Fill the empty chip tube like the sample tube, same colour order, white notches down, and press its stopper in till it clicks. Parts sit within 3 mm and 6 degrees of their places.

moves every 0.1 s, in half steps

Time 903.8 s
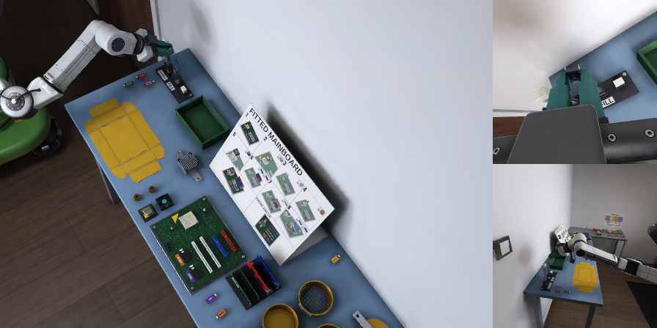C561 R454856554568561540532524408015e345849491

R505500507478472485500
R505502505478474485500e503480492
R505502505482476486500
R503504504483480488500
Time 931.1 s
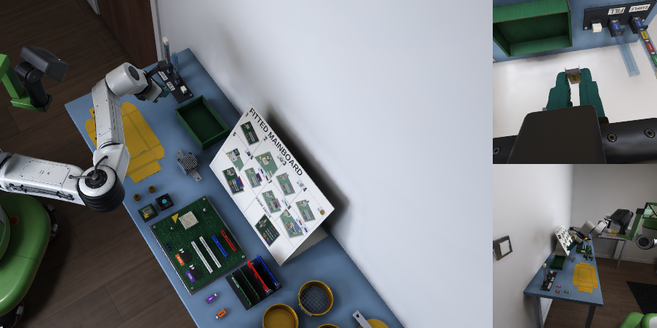C561 R453855512538581545433491574015e426808400

R490498517521528519500
R488496518521528519500
R486498518523528518500
R486498518522528517500
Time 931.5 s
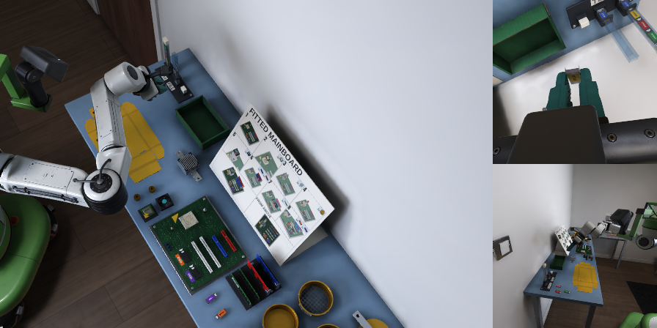C561 R450855515537579549453470583015e427815401

R487498516522528517500
R486496518520526518500
R486496515521526519500
R487496516521528519500
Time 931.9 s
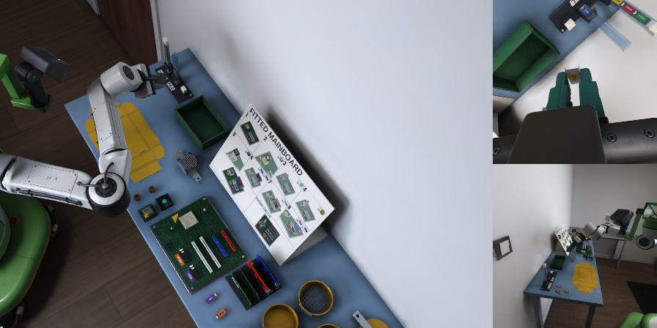C561 R448854519537576554475452584015e428822402

R487498516522528517500
R488496518522528517500
R490496517520528518500
R490496517521528519500
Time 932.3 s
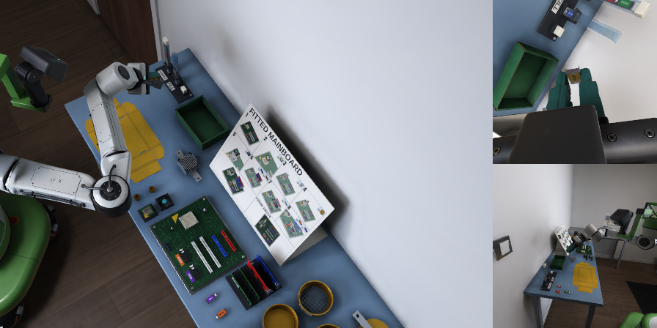C561 R445854522539572557499438578015e428830405

R490496517523528518500
R493496517522528517500e499532516
R494496519520528518500
R494496519520528518500
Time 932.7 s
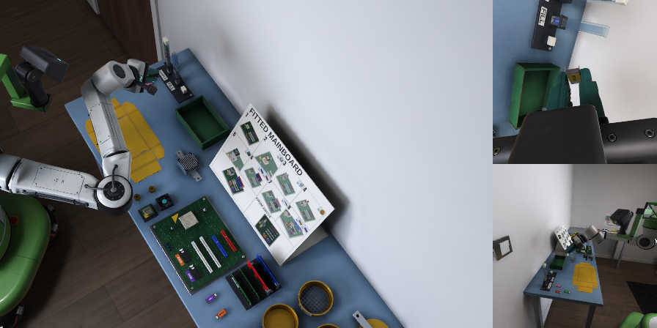C561 R444853526542568560524428565015e428837409

R496496518522528517500
R498496518522528517500
R498498521523526518500
R498498521521528519500
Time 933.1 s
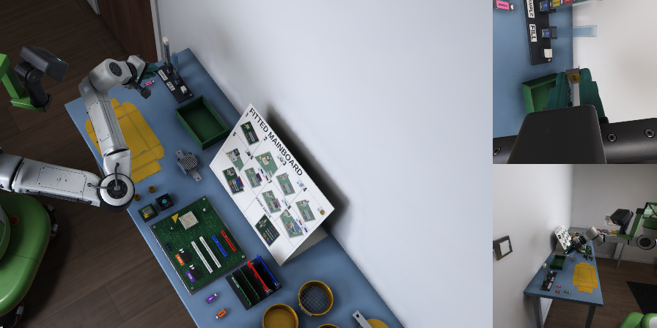C561 R443852530545564562545424546015e427846415

R499498520520528518500
R502496520522528517500
R503498522522528517500
R505498521523528518500
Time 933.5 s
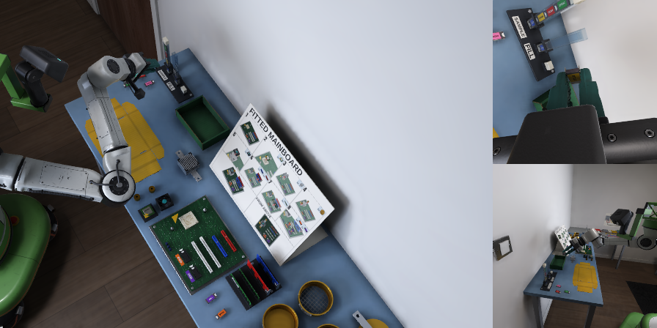C561 R443852535550561562562425523015e425853422

R505498521521528519500
R506498523520528518500
R509498523522528517500
R509500523522528517500
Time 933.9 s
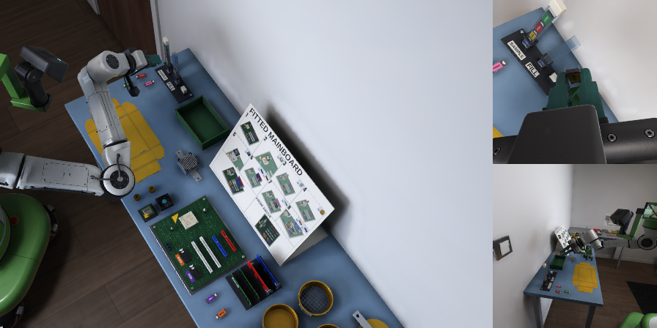C561 R445852540554558560574433498015e423859430

R509500523522528517500
R509500523520528518500e490514534
R513500522521528519500
R513500522522528517500
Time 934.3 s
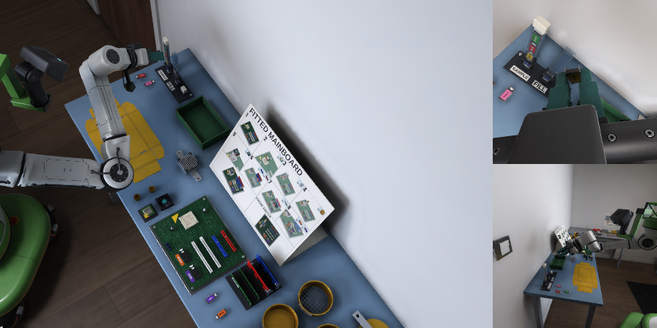C561 R447852544559557557579446472015e420862438

R512504524522526517500
R513502522522528517500
R515504521523528518500
R515504521522528517500
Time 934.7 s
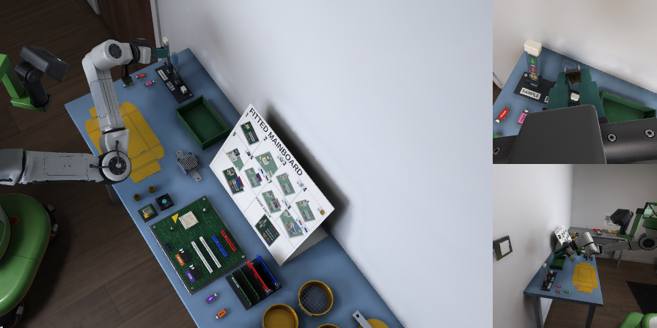C561 R450853549563556554577463448015e417866446

R516504518520528518500
R514506520520528518500
R516506518523528518500
R514508517522526517500
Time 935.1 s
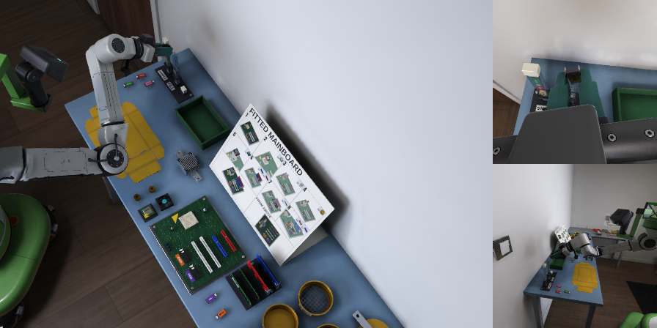C561 R454854553566557549568483429015e413867454

R511508512519524516500
R509510509516520513500e493502517
R507510507511516509500
R506508505506510505500
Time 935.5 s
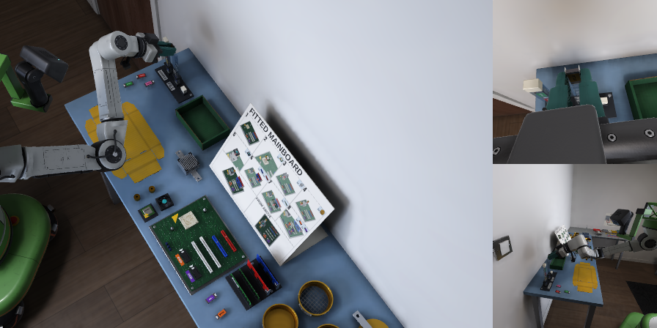C561 R456856556568557546557498418015e411868458

R502506503
R501502502501500502500
hold
hold
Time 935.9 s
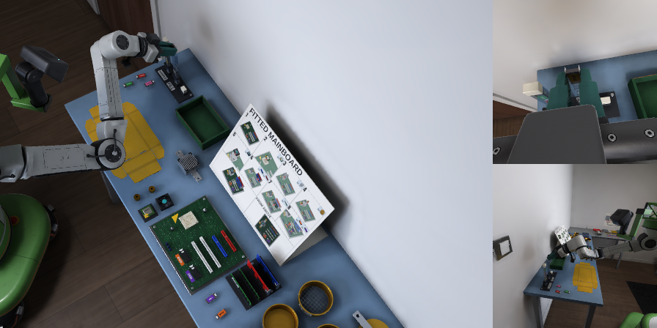C561 R456857556568558545556500417015e411868458

R497504500
R497510500
R497512500502500499500
R499512498
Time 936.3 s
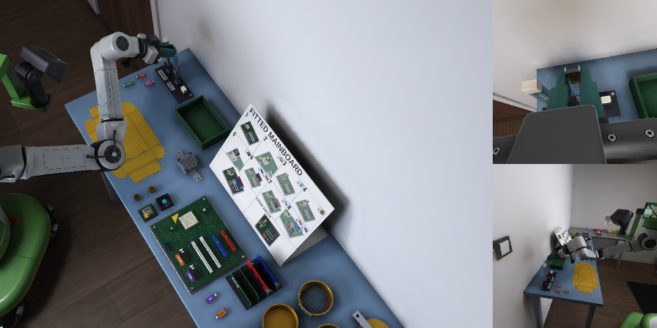C561 R456859556568558546556500417015e410870458

R500510500
R498510501
R498510501
R500510500
